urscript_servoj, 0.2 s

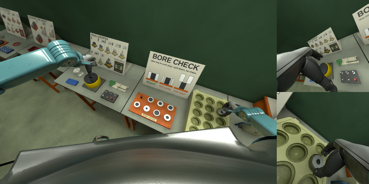R joints -22 53 2 70 33 -26 43, 276 -643 952, 0 0 -100, 76 -65 0, 56, tips 15 11 124, 21 82 125, 4 82 125. L joints 70 47 -79 107 43 -72 64, 509 205 1208, 0 0 -100, -100 0 0, 96, tips 15 12 123, 21 -106 124, 4 -106 125. Torso joints 580. Base. Camera 83 -8 1623, 53 -6 -85, -11 -99 0
servoj([-0.3908, 0.9312, 0.0373, 1.2264, 0.5793, -0.4525, 0.7542]) # right
rq_move(106) # right
set_thumb([0.015, 0.011, 0.124]) # right
set_index([0.021, 0.082, 0.125]) # right
set_middle([0.004, 0.082, 0.125]) # right
servoj([1.2215, 0.8276, -1.3707, 1.8748, 0.7524, -1.2584, 1.1126]) # left
rq_move(0) # left
set_thumb([0.015, 0.012, 0.123]) # left
set_index([0.021, -0.106, 0.124]) # left
set_middle([0.004, -0.106, 0.125]) # left
set_torso([0.580])
set_base([0.000, 0.000, 0.0000])

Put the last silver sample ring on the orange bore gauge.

servoj([-0.3527, 0.9102, 0.0084, 1.1783, 0.5752, -0.4263, 0.7351]) # right
rq_move(132) # right
set_thumb([0.015, 0.016, 0.124]) # right
set_index([0.021, 0.077, 0.125]) # right
set_middle([0.004, 0.077, 0.125]) # right
